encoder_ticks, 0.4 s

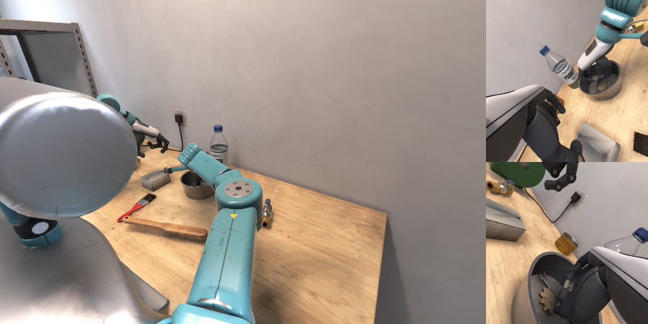R joints 104 -19 -93 50 -123 50 -130, 620 226 43, 19 12 -97, 81 54 23, 6, tips 18 32 106, 18 61 108, 7 44 66. L joints 111 75 -77 98 95 -73 0, 546 384 137, 0 0 -100, -91 42 0, 36, tips 15 -12 112, 15 -82 113, 6 -44 74. Torso joints 195. Camera 75 -318 501, 75 48 -45, 54 -84 0
3237,1833,993,2620,645,2621,563,6,18,32,106,18,61,108,7,44,66,3313,2897,1175,3162,3133,1217,2043,36,15,-12,112,15,-82,113,6,-44,74,195

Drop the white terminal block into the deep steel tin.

3247,1834,1001,2621,655,2628,556,11,18,28,107,18,64,108,7,44,66,3313,2897,1176,3162,3133,1216,2043,36,15,-12,111,16,-81,112,6,-44,73,195
